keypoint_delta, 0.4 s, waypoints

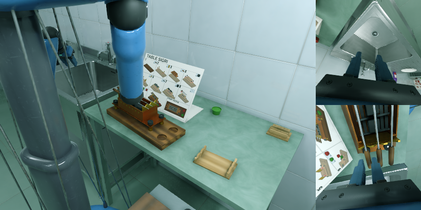R -182 535 1134, -12 98 12, -72 0 -69, 19. L -474 430 1167, 7 82 57, -99 0 13, 36. Base. Camera 704, 0 51 86, 100 0 0

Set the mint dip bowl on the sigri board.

R602495446537496516483497526 L500500500 B500500500
